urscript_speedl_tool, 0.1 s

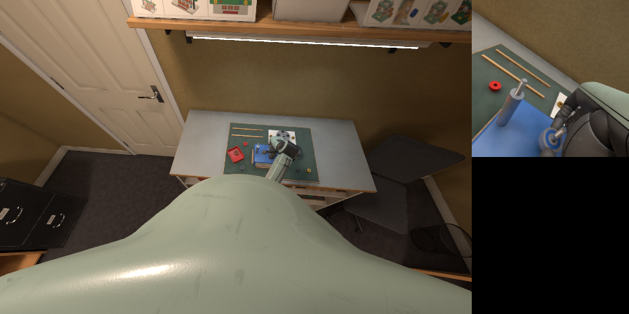R 207 820 478, -7 100 1, 8 0 100, 15, tips 23 33 128, 23 79 130, 8 54 76, -13 51 68. Camera 915, 0 88 47, 100 0 0

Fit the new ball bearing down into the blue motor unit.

speedl(in_tool([0.002, 0.000, 0.028, 0.00, 0.00, 0.00]), a=5)
rq_move(255)
set_thumb([0.001, -0.020, 0.005])
set_index([-0.005, 0.030, 0.006])
set_middle([0.000, 0.000, 0.000])
set_ring([0.000, 0.000, 0.000])
